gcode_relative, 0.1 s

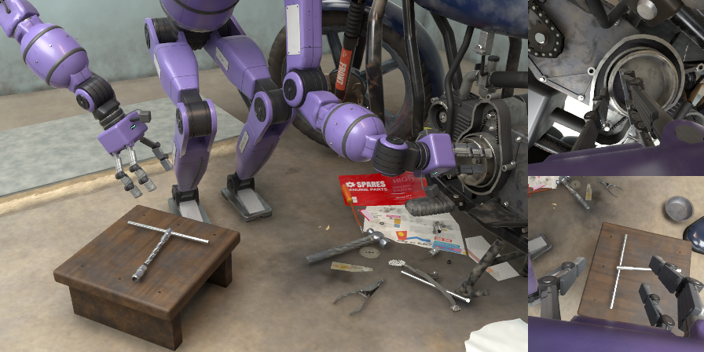R 267 -243 310, 34 44 -83, 70 -71 -9, 102. L 608 453 391, 5 98 -17, -74 -8 -67, 25. Camera 1525 -490 998, -81 35 -48, 39 92 0

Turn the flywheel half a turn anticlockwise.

T2 G91 G1 X-0.8 Y0.1 Z1.4 A-0.3 B-2.1 C0.4 S0.0
